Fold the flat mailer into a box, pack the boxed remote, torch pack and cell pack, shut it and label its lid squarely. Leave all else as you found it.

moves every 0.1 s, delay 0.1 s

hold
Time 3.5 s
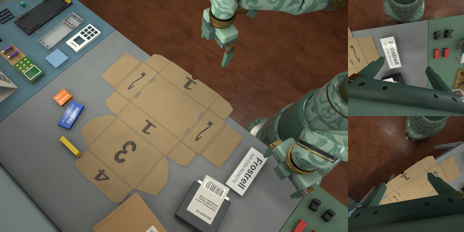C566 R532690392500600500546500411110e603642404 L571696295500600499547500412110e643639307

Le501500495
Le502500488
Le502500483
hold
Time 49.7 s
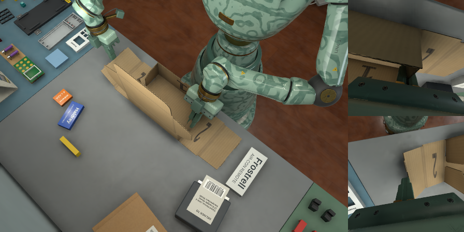C566 R446724409520596482573474437000e453670488 L515728344467586462576501435003e604680351

R525492478496499494500
R522497481
R518506484500500500500
R508516492505500507500
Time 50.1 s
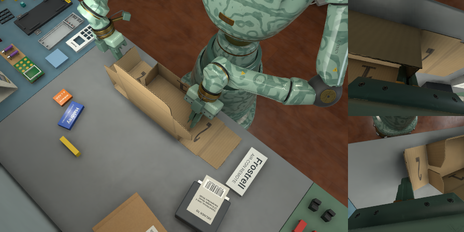C566 R456722401525594478572467439000e454672484 L515728344467586462576501435003e604680351

R498523500511500513500
R494527505514500516500
R494526504513500515500
R496519502509500511500
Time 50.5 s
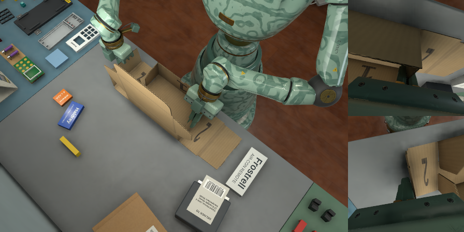C566 R456731401508599493576489436000e456674478 L515728344467586462576501435003e604680351

R499511499505500506500
R506505494503500503500
R510504490501500500500
R511500490497500496500
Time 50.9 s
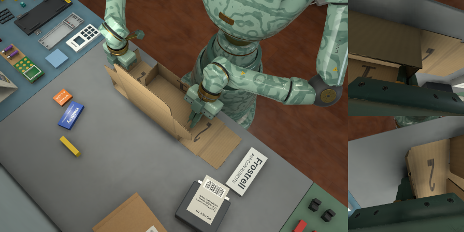C566 R456734401499600500576501435000e458675473 L515728344467586462576501435003e604680351

R506496494494500493500
R503490496489500487500
R504485496485500482500e499500523
R506482494482500479500
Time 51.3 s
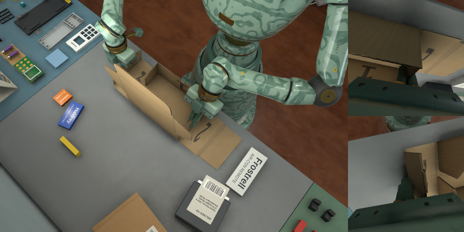C566 R458731399513599489575483436000e457675475 L515728344467586462576501435003e604680351

R508482493481500478500
R509484491481500478500
R509487491482500478500
R509489491482500478500
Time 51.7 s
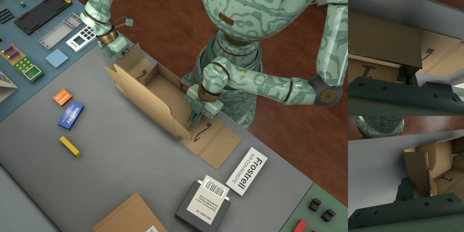C566 R462724396541584465564446446000e458676484 L515728344467586462576501435003e604680351

R508490491483500480522
R508488491486500484500
R509485491490500489540
R511486489496502498533e506505499
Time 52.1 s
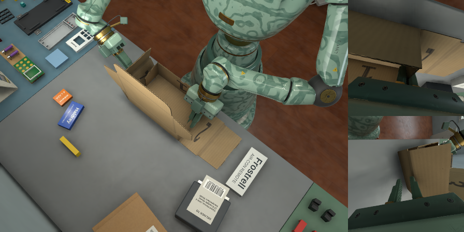C566 R465719393560561448546420461037e462679486 L515728344467586462576501435003e604680351

R514491486502504506500
R514496483505506513500
R512499482505508517496
R509501485504508518500
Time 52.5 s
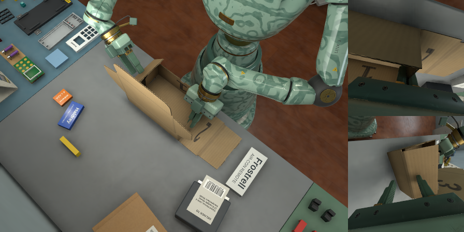C566 R471716387550568446552427456053e464681486 L515728344467586462576501435003e604680351

R506502489503507515500
R505502490502506513500
R504504490503505514495
R503505490503506519500
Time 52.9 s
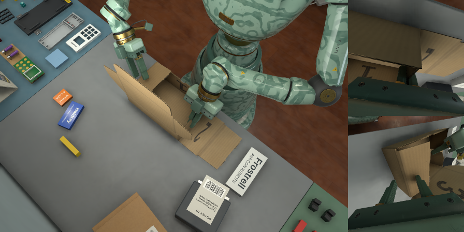C566 R474716382528579445562442448046e465682484 L515728344467586462576501435003e604680351

R500506491503507523500
R498506492501508526500
R496506493500508527500
R495507493500506526500
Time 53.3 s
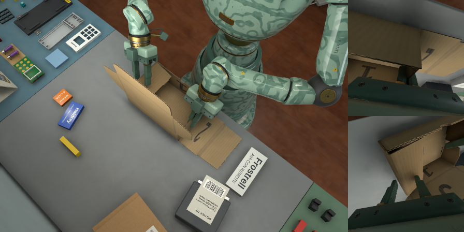C566 R474717379495584446572465440046e470685479 L515728344467586462576501435003e604680351

R495509494501504525500
R496513497503502521500
R496516500506501516494
R495517502507500510500
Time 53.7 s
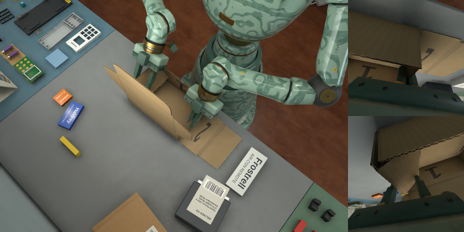C566 R472722377464578449576493435040e478690475 L515728344467586462576500435003e604680351

R495515503506500507492
R493510505505500505495
R492506506504500504497
R491503506503500503500
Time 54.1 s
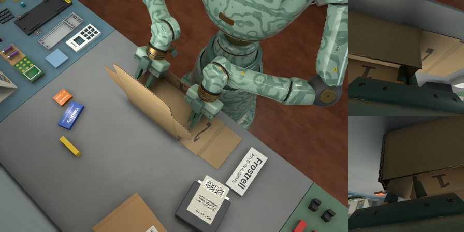C566 R471725379458578454576503435035e479690474 L515728344467586462576501435003e604680351

R490502506503500502488
R493504504501501500500
R496507501499501498479
R498507499498501497500
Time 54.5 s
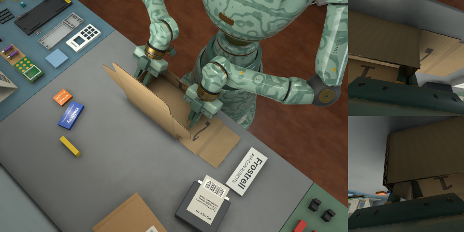C566 R470727380458579455576504435016e479690475 L514728345467586461576500435003e603680351

R499506498498500497493
R500505498499500498492
R501505498
R501506498
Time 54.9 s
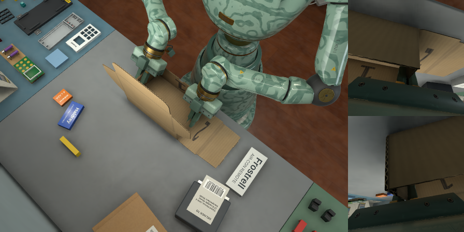C566 R469727380459578453576500435009e478690476 L514728345467586461576500435003e603680351

R501508498500500499497
R501510498500500499497
R501512497
R502515497
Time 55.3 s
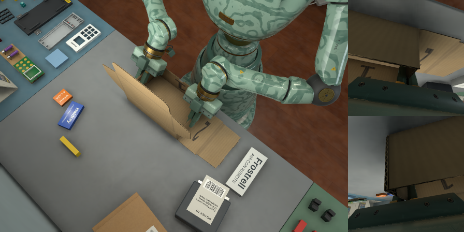C566 R469727380459578453576501435008e478690476 L514728345467586461576500435002e603680351

R502517497
hold
R502517497500499498508
hold
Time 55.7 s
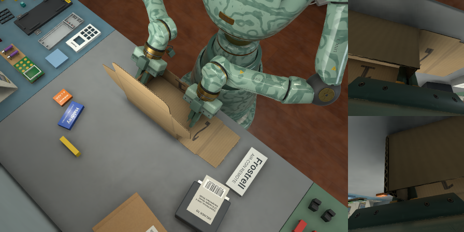C566 R469727380459578453576501435008e478690476 L514728345467586461576500435002e603680351

R502515497500499499500
hold
hold
hold
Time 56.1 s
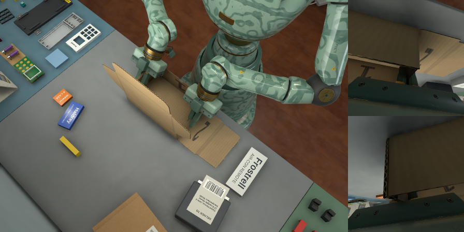C566 R469729380459579454576501435009e479690476 L514728345467586461576500435003e603680351

hold
R501514497
R501516497
hold
R501516497
hold
R501515497498499500490
R501511497
